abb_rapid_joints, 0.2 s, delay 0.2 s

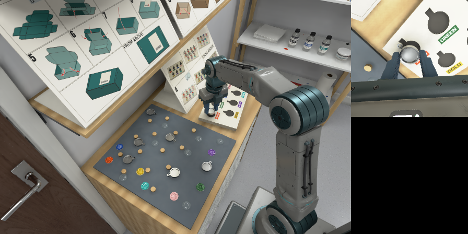R joints 25 16 -7 97 2 67 -1, 471 -243 54, 0 1 -100, -52 -85 -1, 36. Torso joints 335. Base. Camera 219 368 763, 38 -53 -76, -83 -56 -4
MoveAbsJ [25.0,16.1,-7.0,97.0,2.5,67.3,-1.2], vmax, fine, tool0;
g_MoveTo 35.7;
Set_torso [334.7];
Set_base [0.0,0.0,0.0];

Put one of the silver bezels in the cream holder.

MoveAbsJ [25.6,16.3,-6.8,96.8,2.4,67.3,-3.6], vmax, fine, tool0;
g_MoveTo 26.1;
